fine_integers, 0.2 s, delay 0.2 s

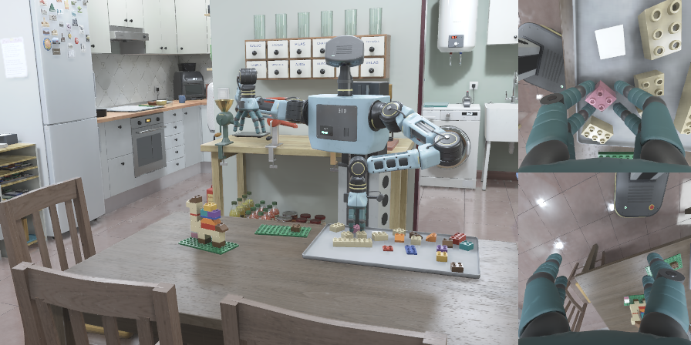R 292 -319 334, 0 0 -100, 0 100 0, 112, tips 19 -66 131, 19 66 131, -19 66 131, -19 -66 131. L 336 240 24, 0 0 -100, 89 45 0, 25, tips 19 20 132, 19 -21 131, -19 -21 132, -19 21 132. Camera 1879 1183 609, -72 -66 -21, -67 74 -2
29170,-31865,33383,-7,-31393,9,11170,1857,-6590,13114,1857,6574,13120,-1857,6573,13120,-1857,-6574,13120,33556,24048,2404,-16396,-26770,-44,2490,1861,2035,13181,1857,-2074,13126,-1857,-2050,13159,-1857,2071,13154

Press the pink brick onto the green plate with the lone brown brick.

29172,-31875,33384,-36,-31391,22,11170,1857,-6583,13116,1857,6567,13123,-1857,6567,13123,-1857,-6567,13123,33559,24051,2414,-16397,-26772,-50,0,1862,804,13181,1857,-1252,13127,-1857,-1023,13159,-1857,1046,13155
